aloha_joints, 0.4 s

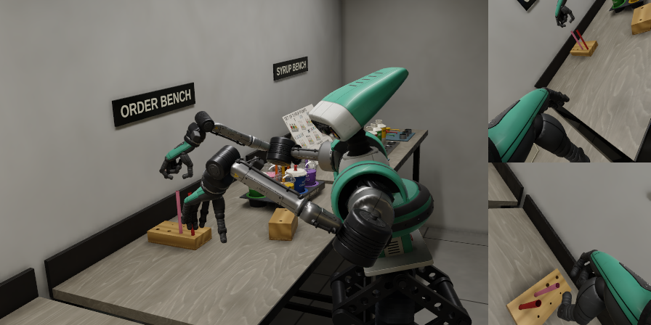R joints 97 33 -57 78 -123 88 -148, 672 -166 233, -1 0 -100, 100 7 -1, 17, tips 17 24 106, 17 70 108, 7 44 74, -10 40 66, -22 39 59. L joints -47 94 86 102 117 -84 -29, 459 360 263, 0 0 -100, -64 77 0, 96, tips 15 12 123, 21 -106 124, 4 -106 125, -13 -107 122, -28 -104 102. Torso joints 175. Base. Camera 206 1552 751, 13 -96 -26, -99 -12 -5
[-0.814, 1.641, 1.506, 1.780, 2.040, -1.463, -0.504, 1.00, 0.015, 0.012, 0.123, 0.021, -0.106, 0.124, 0.004, -0.106, 0.125, -0.013, -0.107, 0.122, -0.028, -0.104, 0.102, 1.696, 0.569, -0.994, 1.358, -2.140, 1.533, -2.586, 0.18, 0.017, 0.024, 0.106, 0.017, 0.070, 0.108, 0.007, 0.044, 0.074, -0.010, 0.040, 0.066, -0.022, 0.039, 0.059, 0.175, 0.000, 0.000, 0.000]

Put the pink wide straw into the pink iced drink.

[-0.814, 1.640, 1.506, 1.779, 2.041, -1.463, -0.505, 1.00, 0.015, 0.012, 0.123, 0.021, -0.106, 0.124, 0.004, -0.106, 0.125, -0.013, -0.107, 0.122, -0.028, -0.104, 0.102, 1.662, 0.565, -1.010, 1.360, -2.156, 1.482, -2.579, 0.18, 0.017, 0.024, 0.106, 0.016, 0.070, 0.107, 0.007, 0.044, 0.074, -0.010, 0.040, 0.065, -0.021, 0.039, 0.059, 0.175, 0.000, 0.000, 0.000]
